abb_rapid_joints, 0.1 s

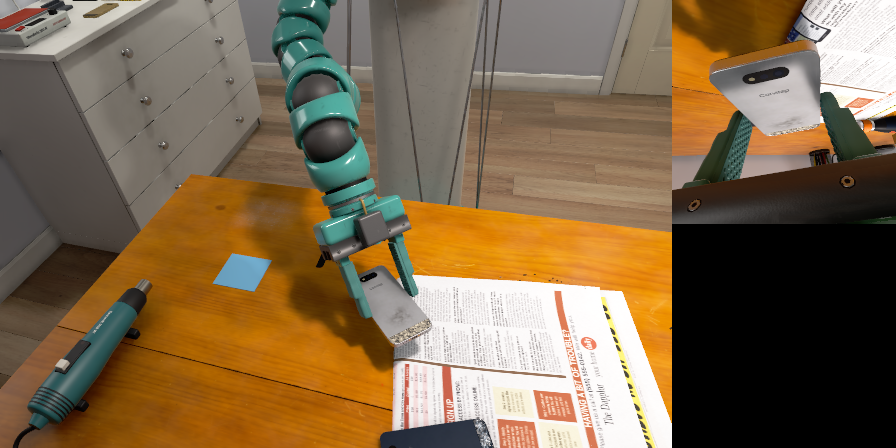R joints 15 18 -29 17 -20 -32 -27, 774 118 827, 44 43 -79, -70 71 0, 58. Torso joints 507. Camera 1166 227 1316, -69 -29 -66, -31 95 -10
MoveAbsJ [14.8,17.8,-29.1,16.7,-19.7,-31.6,-26.8], vmax, fine, tool0;
g_MoveTo 58.3;
Set_torso [507.1];

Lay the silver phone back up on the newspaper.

MoveAbsJ [19.2,19.8,-28.6,13.6,-5.2,-31.1,-36.3], vmax, fine, tool0;
g_MoveTo 49.5;
